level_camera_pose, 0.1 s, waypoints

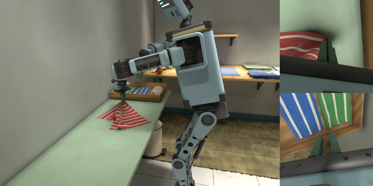R -23 431 1709, -26 96 7, -92 -27 28, 18. L -136 506 1339, 0 100 0, 77 0 64, 2. Base. Camera 548, -1 32 95, 100 3 0
R494608677474596507408473528018 L466626585500600500577500564002 B500500500

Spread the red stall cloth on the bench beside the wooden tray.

L462628593500600500571500570000
